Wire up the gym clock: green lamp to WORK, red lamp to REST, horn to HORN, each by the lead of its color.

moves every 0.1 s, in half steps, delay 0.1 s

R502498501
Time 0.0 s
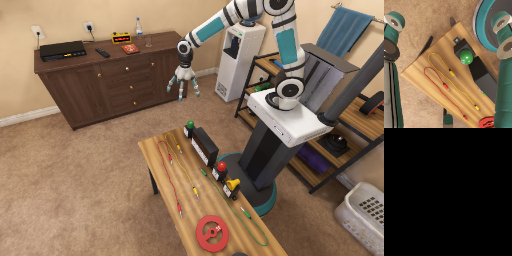C547 R497651468500600500541500409158t500410647i585472647m553573647r447573647l415472647e576530443

R503494499
R503482499e500484500
R503466499e500466500
R502452501e500456500
R502446501e505454498
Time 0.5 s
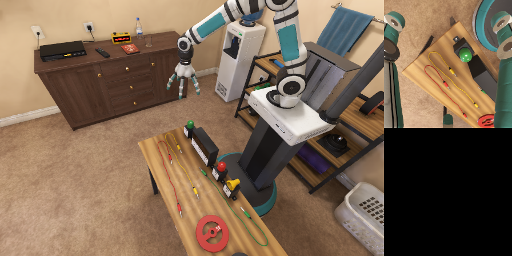C547 R497646468500600500540500409158t500410647i585472647m553573647r447573647l415472647e576527442

R502450501e503458499
R503458499e500460500
R503460499e500460500
R502460501e500460500
R502460501e500460500
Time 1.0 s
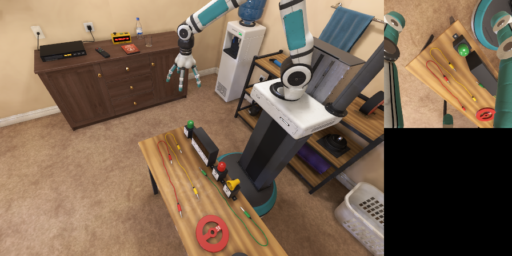C547 R497634468500600500540500409158t500410647i585472647m553573647r447573647l415472647e577515442

R502460501e500460500
R503468499e495462502
R503482499e495474502
hold
hold
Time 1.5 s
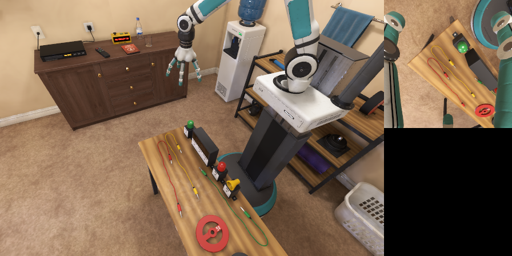C547 R497626468500600500540500409158t500410647i585472647m553573647r447573647l415472647e576505443

hold
hold
hold
B503500500
B510501500
B518503500
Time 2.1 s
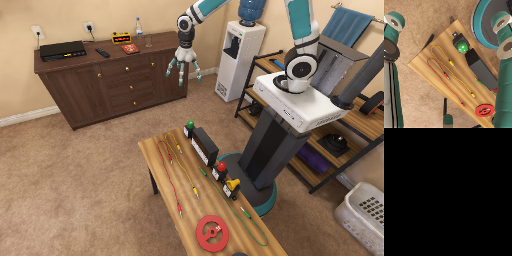C547 R497626468500600500540500409158t500410647i585472647m553573647r447573647l415472647e576505442

B527504500
B535505500
B541506500
B545506500
B547506499
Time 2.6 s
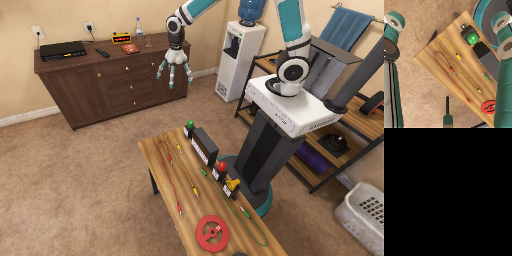C547 R483626460500600500540500409158t500410647i585472647m553573647r447573647l415472647e563505434

B549507499
B549507500
B548507500
B544506500
B539505500
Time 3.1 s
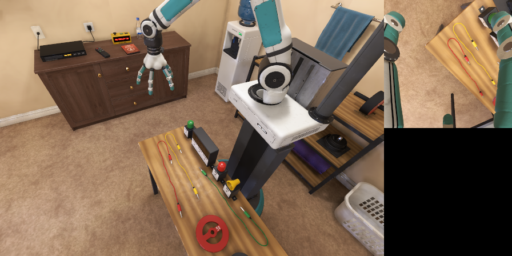C547 R460626445500600500540500409158t500410647i585472647m553573647r447573647l415472647e540505420

B533504500
B526504500
B517503500
B508501500
hold
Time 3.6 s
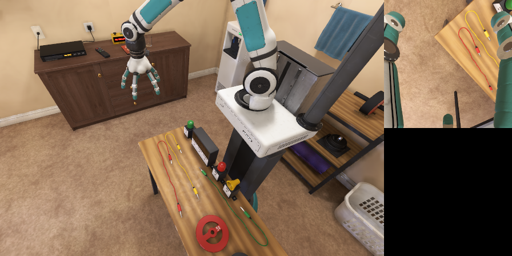C547 R446626436500600500540500409158t500410647i585472647m553573647r447573647l415472647e526505411

hold
hold
hold
hold
hold
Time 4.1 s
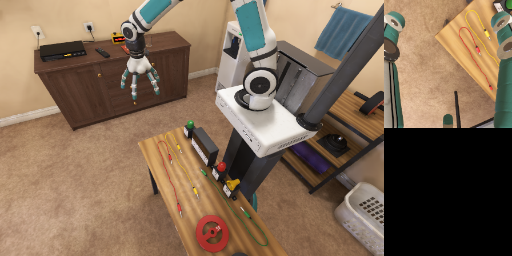C547 R446626437500600500540500408158t500410647i585472647m553573647r447573647l415472647e525505411

hold
R504500500
R507512495501498503500
R510526490501496503500
R516536484502492505500
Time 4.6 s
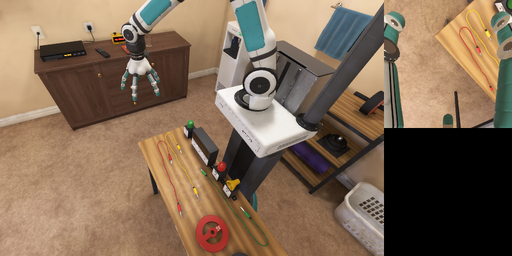C547 R446628436499600500541500409158t500410647i585472647m553573647r447573647l415472647e525505411

R520546477502490505500
R525554468502490508500
R530560459503488511500
R537566447504482514500
R545572436504480514500
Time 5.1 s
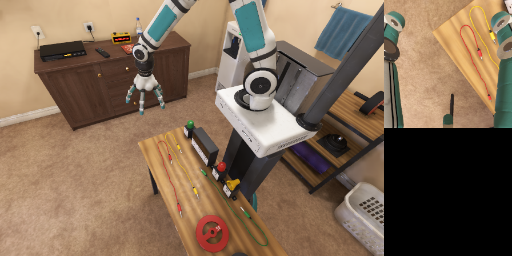C547 R452643427492600502550506414158t500410647i585472647m553573647r447573647l415472647e524506409

R549572429504478514500
R549570426503476515500
R550566425503474515500
R552564424502472513500
R553562422501470510500
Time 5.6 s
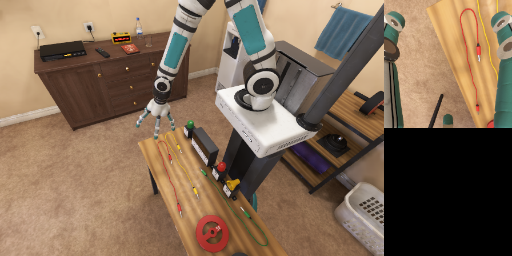C547 R465663407478598502567517428158t500410647i585472647m553573647r447573647l414472647e520508403

R554560420501470510500
R556558417501468507500
R560558419500466504500
R561556422501464503500
R562556423500464500500
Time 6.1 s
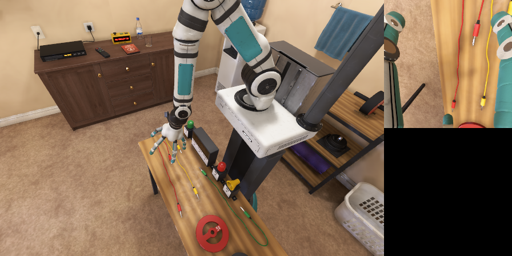C547 R480679386472596496585522452158t500410647i585472647m553573647r447573647l414472647e508516391

R562554427501462498500
R565554431502460497500
R568556433501458494500
R572558438501458494500
R571556448501460494500
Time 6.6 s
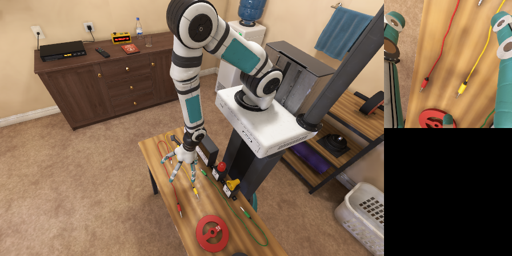C547 R498695366478597489597520487158t500410647i585472647m553573647r447573647l414472647e500532369

R565552459501464494500
R557544473502468497500
R549538482502474497500
R543532490500480496500
R535526495500484496500
